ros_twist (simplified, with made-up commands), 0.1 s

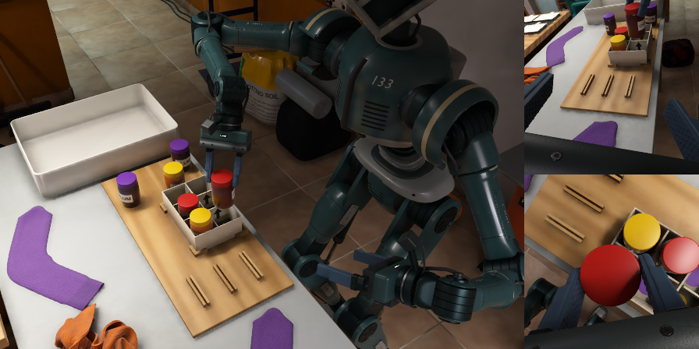R 441 -84 183, 32 32 -89, 71 -70 0, 53. L 392 295 236, 32 -90 -29, -90 -18 -41, 110. Base. Camera 852 754 993, -40 -64 -65, -85 53 0

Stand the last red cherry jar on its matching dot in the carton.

right_twist: {linear: {x: 0.009, y: -0.001, z: -0.109}, angular: {x: 0.00, y: 0.00, z: 0.00}}
right_gripper: {position: 0.042}
left_twist: {linear: {x: 0.000, y: 0.000, z: 0.000}, angular: {x: 0.00, y: 0.00, z: 0.00}}
left_gripper: {position: 0.110}
cmd_vel: {linear: {x: 0.000, y: 0.000}, angular: {z: 0.00}}
